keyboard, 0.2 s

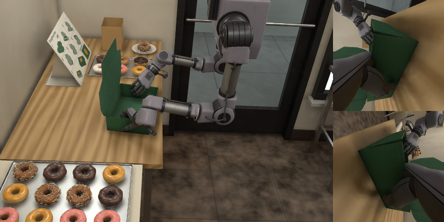R -105 1054 1674, -66 75 2, -9 -5 -99, 5, tips 15 38 123, 21 58 124, 5 58 125, -12 61 121, -30 58 110. L -135 1054 1376, -66 74 12, -12 5 -99, 6, tips 16 -37 123, 21 -58 125, 5 -59 125, -12 -60 121, -31 -60 109. Base. Camera 1922, 3 57 82, 100 -5 0

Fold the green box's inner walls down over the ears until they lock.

R> r14 s1 z4 thumb 0 -4 0 index 0 4 0 middle 0 4 0 ring 0 4 0 little -1 4 0 L> r14 z3 thumb 0 3 0 index 0 -4 0 middle 0 -2 0 ring 0 -2 0 little -1 -3 0
